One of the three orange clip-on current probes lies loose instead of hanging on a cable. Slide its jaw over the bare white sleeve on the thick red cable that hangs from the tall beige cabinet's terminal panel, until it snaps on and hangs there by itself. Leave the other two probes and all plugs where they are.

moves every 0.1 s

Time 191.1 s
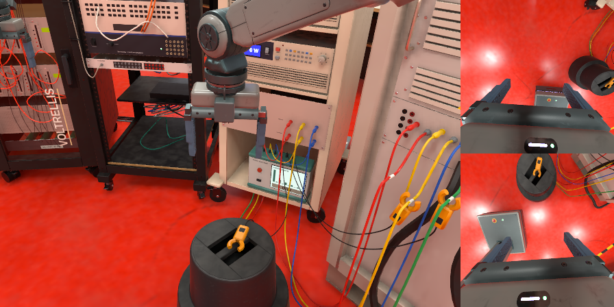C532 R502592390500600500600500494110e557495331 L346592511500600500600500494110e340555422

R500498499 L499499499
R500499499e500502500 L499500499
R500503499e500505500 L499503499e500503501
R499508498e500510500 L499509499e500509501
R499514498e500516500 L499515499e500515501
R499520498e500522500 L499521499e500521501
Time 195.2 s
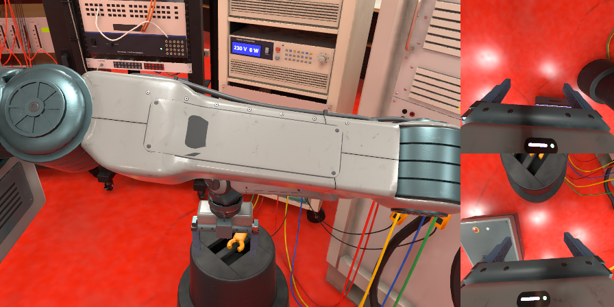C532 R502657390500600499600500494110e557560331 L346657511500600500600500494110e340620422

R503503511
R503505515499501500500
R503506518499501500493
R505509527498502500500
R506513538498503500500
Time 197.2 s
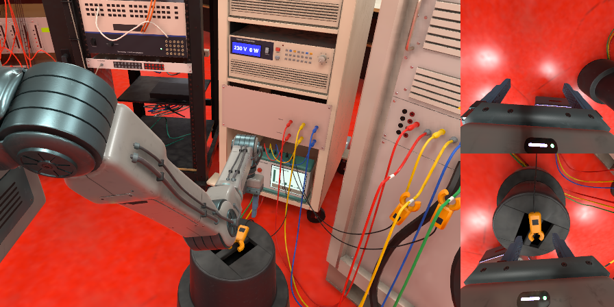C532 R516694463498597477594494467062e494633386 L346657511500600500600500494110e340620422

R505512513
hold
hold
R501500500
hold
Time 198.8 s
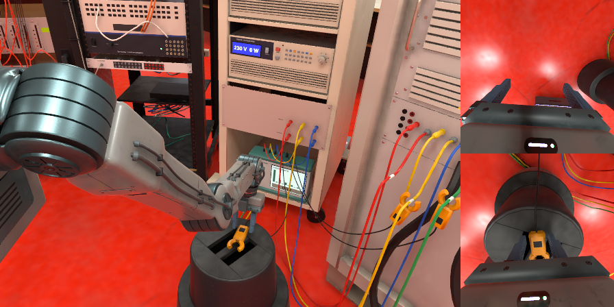C532 R516712465494598479593498464046e492628395 L346657511500600500600500494110e340620422

R500504499
hold
R500499500500500499460
R499499500500500499460
R499498500500500500460
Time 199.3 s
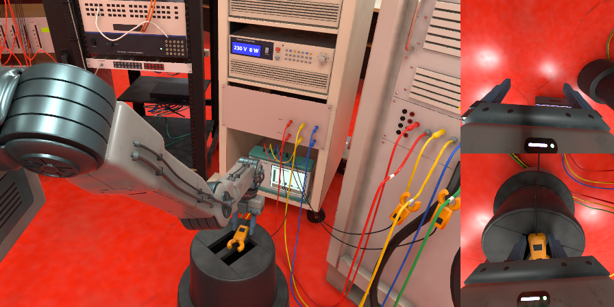C532 R517714465494598479593498464046e491628396 L346657511500600500600500494110e340620422

R499498499500500500460
R500498499500500500490
R500498499500500500490
R500498499500500500490
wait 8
R499497499
R499496499
hold
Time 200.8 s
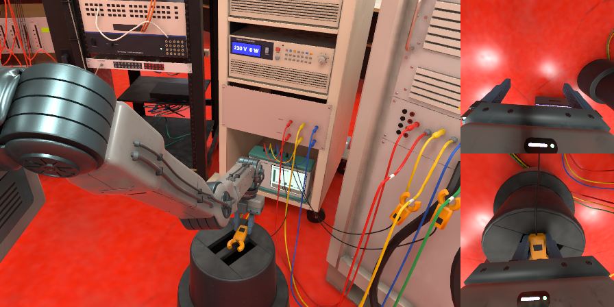C532 R516714465494598479593498464033e491628396 L346657511500600500600500494110e340620422

hold
hold
hold
R501488500499499498500
R502479501498497496500
R505470504497493492500
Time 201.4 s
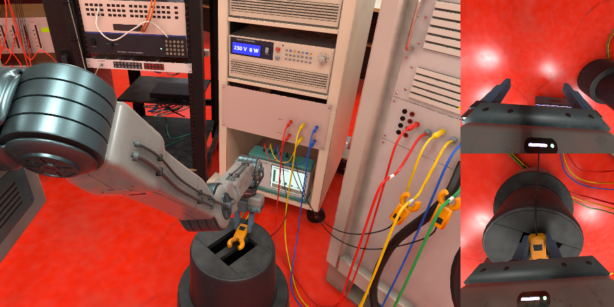C532 R517711465496598478594496465033e491629395 L346657511500600500600500494110e340620422

R508467506495490488500
R513467508494487485500
R516467510493485483500
R520470511492484482500
R523471511492484482500
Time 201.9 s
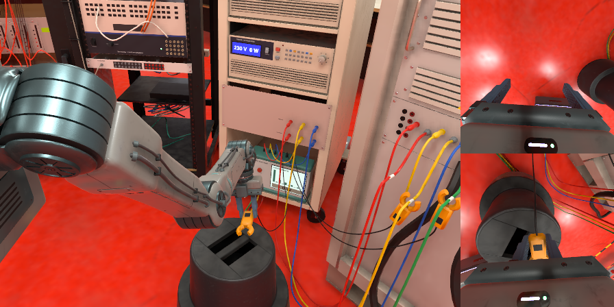C532 R522699468518594472596477482033e488628398 L346657511500600500600500494110e340620422

R525474510492484481500
R527476509492484481500
R528478509492484481500
R529480508492484481500
R529481507493484482500
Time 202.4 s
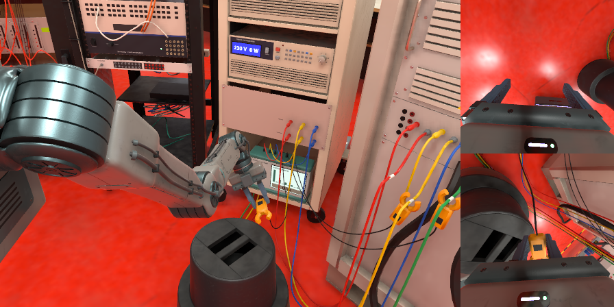C532 R533691472547583470588453506033e484626403 L346657511500600500600500494110e340620422

R530482506493484482500
R531483505492483482500
R532484504492483481500
R533485503492484481500
R533486501492484481500
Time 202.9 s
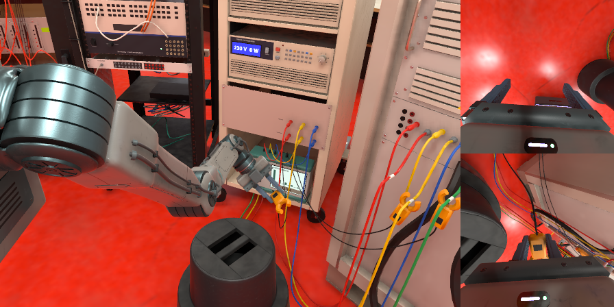C532 R545685474571565475570435530033e483626403 L346657511500600500600500494110e340620422

R534486500493484481500
R534486499493483481500
R535486497493483482500
R535487496492484482500
R536487495492484482500
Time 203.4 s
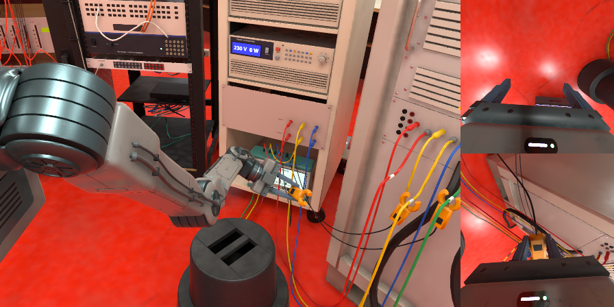C532 R559681474589544488543425550033e486629398 L346657511500600500600500494110e340620422

R537488493492484481500
R537487492493484481500
R537487490493484481500
R538486488493484481500
R538487487492483482500
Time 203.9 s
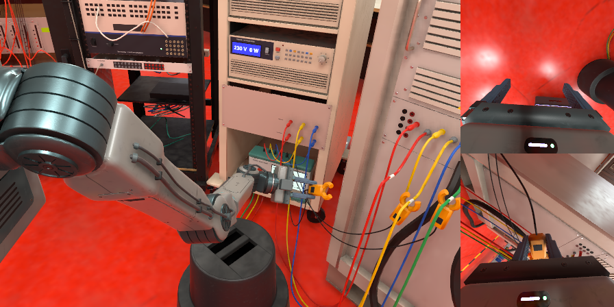C532 R574677471598519505512424563033e492632389 L346657511500600500600500494110e340620422

R538486485492483482500
R537486484492483482500
R537485481492484481500
R537484479492484481500
R537483477492484481500
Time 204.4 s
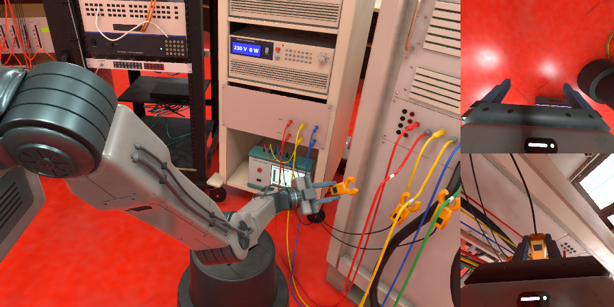C532 R589672465597496526479432570033e501634377 L346657511500600500600500494110e340620422

R536482476493484482500
R532481475493485484500
R528480475494487486500
R522478478
R516479483
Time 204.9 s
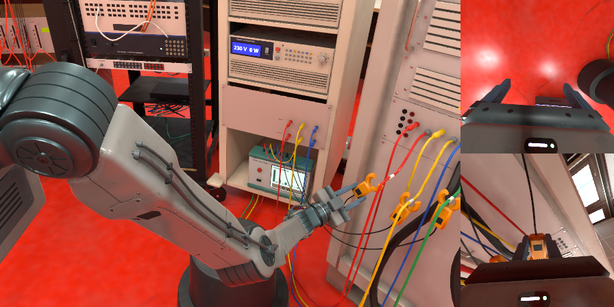C532 R601666456587480545452446569033e511632364 L346657511500600500600500494110e340620422

R510484489
R504490494500499499500
R501494497500500499500
hold
hold
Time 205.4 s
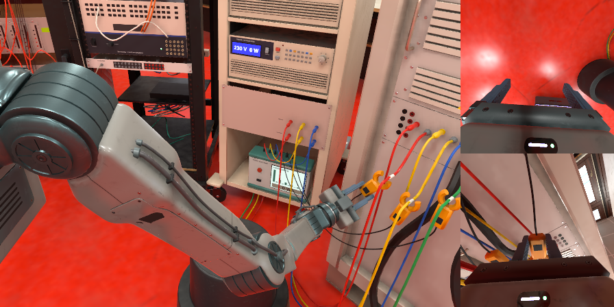C532 R604662454586479546450447569033e514631360 L346657511500600500600500494110e340620422

hold
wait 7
R501496498
R502494497
R503493496
R504492495
